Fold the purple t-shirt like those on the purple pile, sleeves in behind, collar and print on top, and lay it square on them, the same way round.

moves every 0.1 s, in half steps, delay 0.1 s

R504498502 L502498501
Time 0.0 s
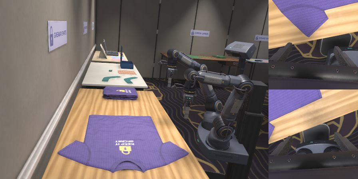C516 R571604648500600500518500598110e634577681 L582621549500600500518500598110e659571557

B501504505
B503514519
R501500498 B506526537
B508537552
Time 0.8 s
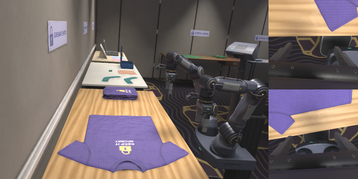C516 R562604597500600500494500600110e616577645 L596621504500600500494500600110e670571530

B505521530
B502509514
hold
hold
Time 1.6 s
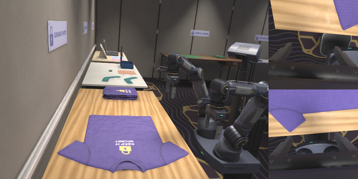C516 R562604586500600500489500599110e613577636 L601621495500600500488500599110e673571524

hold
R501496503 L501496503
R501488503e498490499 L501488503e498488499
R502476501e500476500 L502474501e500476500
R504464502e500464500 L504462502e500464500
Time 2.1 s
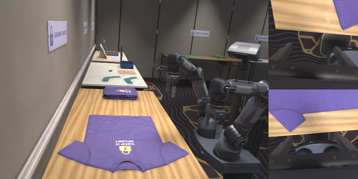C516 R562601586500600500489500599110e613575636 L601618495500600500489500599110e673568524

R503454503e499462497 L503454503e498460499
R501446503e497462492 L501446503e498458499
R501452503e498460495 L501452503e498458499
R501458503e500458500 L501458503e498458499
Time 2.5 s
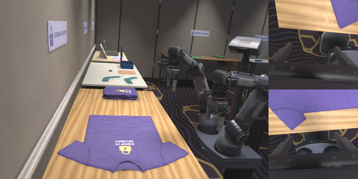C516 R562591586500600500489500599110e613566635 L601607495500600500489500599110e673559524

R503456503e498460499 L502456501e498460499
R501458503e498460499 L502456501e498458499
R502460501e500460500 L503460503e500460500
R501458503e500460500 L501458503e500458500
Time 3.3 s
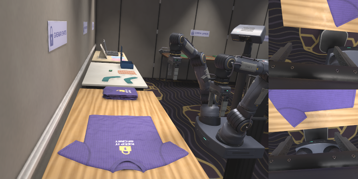C516 R562574586500600500489500599110e613550635 L601590495500600500489500599110e673544524

R501460503e499460502 L504460502e500460500
R501460503e499460502 L501458503e498460499
R503460503e499458502 L501460503e498458499
R503468503e502458505 L501468503e500460500
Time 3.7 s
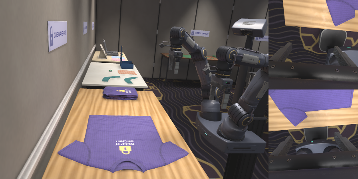C516 R562565586500600500489500599110e613541635 L601582495500600500488500599110e673535524

R503478503e502466505 L501476503e500468500
R503490503e501484503 Le500484500
hold
hold
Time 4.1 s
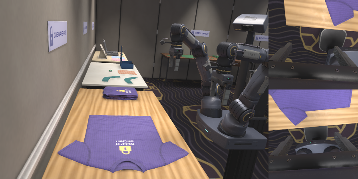C516 R562561586500600500489500599110e613534636 L601578495500600500489500599110e673528524

hold
hold
R497502518502506501500 L496502505500494500500
R492506538501512503500 L486508507500486500500
R486508557501518503500 L474516510500478500500
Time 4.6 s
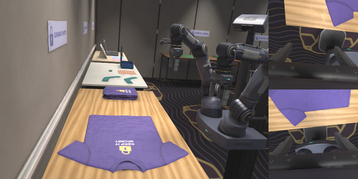C516 R561562589500600501493499600110e614533639 L600579495500600500484500599110e672529524

R482510573503524503500 L467520512500470500500
R479512578505526504500 L462522512500468500500
R481512579505526504500 L462522512499468502500
R481512579505526504500 L464520513499468502500
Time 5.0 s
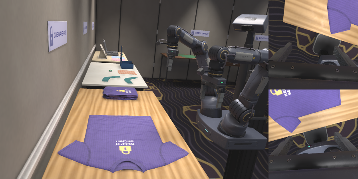C516 R557565605498600504512496599110e617531648 L591584497500600500461500592110e666529522

R481512579505526504500 L465520511500470500500
R481512579505526504500 L465522511500470500500
R480512576504526506500 L465522511500470500500
R482512577504526506500 L465522511500468500500
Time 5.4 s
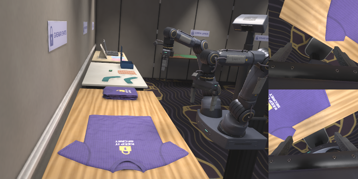C516 R552568622495600508532494595110e621530656 L583590499500600500441500580110e659530520

R482514577505526504500 L463522510499468502500
R480514576505526504500 L463522510499470502500
R479512578505526504500 L465522511500470500500
R481512579503526503500 L465522511500468500500
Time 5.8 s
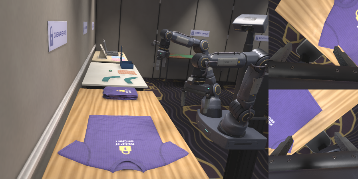C516 R547572639494599512550492586110e622530661 L575595502500600500423500564110e651531519

R482512577503524503500 L465520511499468502500
R482512577505524504500 L464522513499470502500
R483512575505526504500 L465522511500470500500
R482514577505526504500 L464522508500468500500
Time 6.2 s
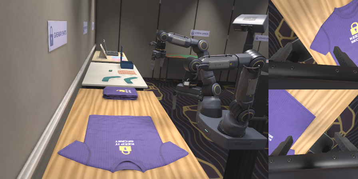C516 R544574654494599515564492576110e622530663 L567599504500600500411500546110e645532518

R481514579505526504500 L463522510500468500500
R480512576504526506500 L463522510500470500500
R481512575504526506500 L465522511499470502500
R483512575505526504500 L465522511499470502500
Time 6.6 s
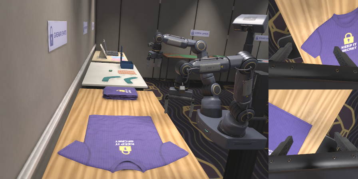C516 R538578673495598520580492559110e619532666 L558605506500600500402500521110e634535519

R482514577505526504500 L465522511500468500500
R483514575505526504500 L463522510500468500500
R484512574505526504500 L466522509499470502500
R486510557503520503500 L473516506499476502500
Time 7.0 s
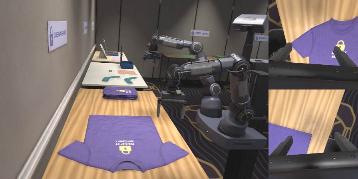C516 R535581688496597524589493544110e615534667 L550610508500600500400500500110e628538520

R492506544503514503500 L481512505500482500500
R497502523
R501500507502502501500 L499500502
R503498499
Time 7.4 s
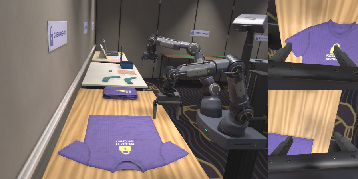C516 R533582696497597526593493536110e611536668 L546612509500600500401500489110e623540521

hold
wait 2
R504498500 L504498500
R504496500
R504496500 L504496500
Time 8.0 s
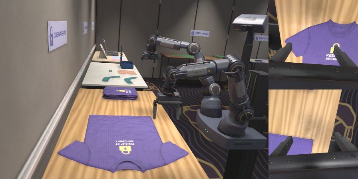C516 R533582695497597526593493536110e612536668 L547612509500600500401500489110e623540521

hold
hold
hold
R501518494498502499497 L500512500500500500497
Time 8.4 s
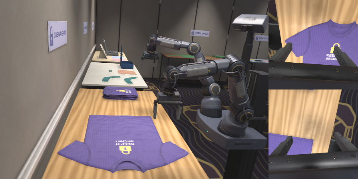C516 R533582695497597526593493536110e612536668 L547612509500600500401500489110e623540521

R498540484496504500490 L498526499500500500490
R491564475493504501500 L494542498
R490578467493506501486 L494552498500498500484
R490584467494508499500 L494556498
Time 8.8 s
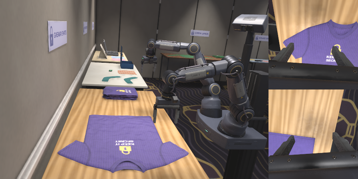C516 R531595690498598522594495532093e610536668 L545621509501600500401501489093e620542520

R489588465491508501493 L494556498499500502494
R491586466491506501500 L494556498
R491588466493506501494 L493556497500500500493
R490586467493508501500 L493556497
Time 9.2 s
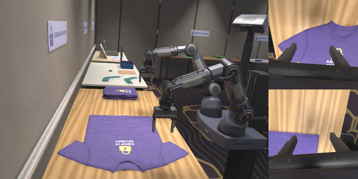C516 R528615683499599517596497527080e605539666 L543633508500600500401500489080e616546519

R489588465491508501493 L492556499500500500493
R488584467491508501500 L494554499
R490586467493508501493 L494556498499500502494e477528488
R490584467493506501500 L494556498
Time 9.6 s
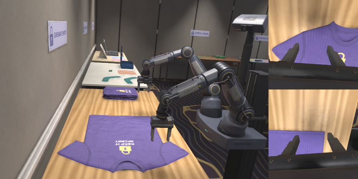C516 R525634675500599511598498521066e598545664 L541646507500600500401500489067e610551518

R491586466491506501494 L494556498502500501493
R488586467491508501500 L492556499
R488586467493508501493 L492556499500500500493
R488584467493508501500 L493554497
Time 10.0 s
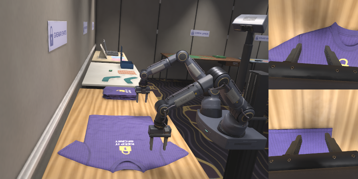C516 R522654668500600505599499516053e589553662 L539659507500600500401500488053e605558516

R490580467493506501497 L494552498499500502497
R492566473493504501500 L496542498
R495548481496504500500 L498532499
R499522491 L498514499
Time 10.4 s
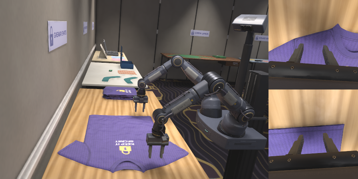C516 R520669662500600500599500512050e582561661 L538669506500600500401500488050e601563516

hold
R502498501
hold
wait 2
R502512501 L502512501
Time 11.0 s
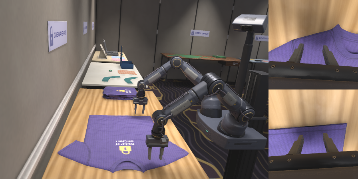C516 R520670661500600500599500511050e582562660 L538670506500600500401500488050e600564516

R500526500 L500526500
R500534500 L500534500
R500532500 L499532502
R502518501 L502518501
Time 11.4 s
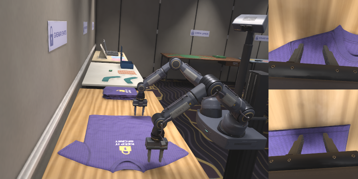C516 R520676661500600500599500512050e579566660 L537676506500600500401500489050e598568516

hold
hold
hold
hold
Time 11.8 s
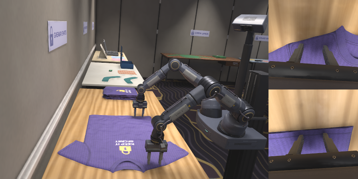C516 R520677661500600500599500512050e579566660 L538677506500600500401500488050e598568516

R502500501 L502500501
R502504501 L502504501
R502506501 L502506501
R500504500 L500504500
R500504500 L502504501
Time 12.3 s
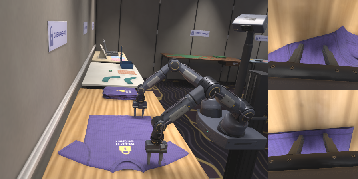C516 R520679661500600500599500512050e578567660 L537678506500600500401500488050e597569516

R503506499 L502504501
R503506499 L502506501
R502506501 L502506501
L502504501
